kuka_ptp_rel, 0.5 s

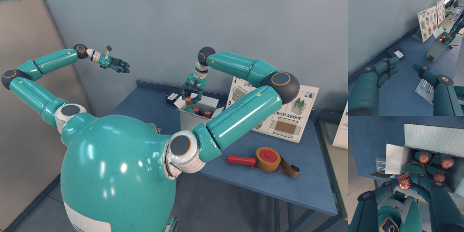R joints 121 74 -88 114 -55 72 -34, 396 -118 1124, 1 32 -95, 10 -94 -32, 22, tips 0 -25 145, 12 14 147, -12 14 147. L joints 95 108 -72 111 -35 46 -132, 468 273 1197, 48 -69 -53, -82 -57 -1, 30, tips 0 24 145, 12 -23 147, -12 -23 147. Torso joints 475. Base. Camera -284 -349 1624, 69 32 -64, 38 -92 -5

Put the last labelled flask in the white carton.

R: PTP_REL {A1 -6.94, A2 -0.94, A3 -4.48, A4 4.66, A5 -8.31, A6 -9.26, A7 1.06}
R: GRIP(6.8)
L: PTP_REL {A1 -0.12, A2 -0.12, A3 -0.11, A4 -0.04, A5 -0.01, A6 -0.07, A7 -0.06}
L: GRIP(29.9)
